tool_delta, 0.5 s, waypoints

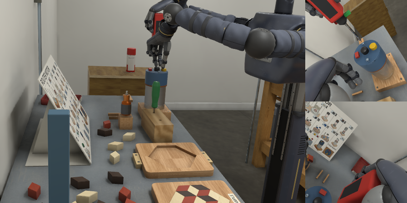R 31 137 1542, -1 100 -1, -98 -1 -21, 36, tips 15 21 124, 20 72 126, 4 72 125, -13 70 122, -28 87 110. L 48 251 1376, 0 100 0, 40 0 -92, 30, tips 15 -25 124, 24 -69 125, 7 -69 125, -10 -40 66, -21 -39 59. Base. Camera 509, 2 28 96, 100 -7 0

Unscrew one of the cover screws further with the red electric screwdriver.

R502500505500500500485t501539485i500476492m501486495r501494498l500500500 L500501500500500500499t500500500i499500500m500500500r500500500l500500500 B500500500
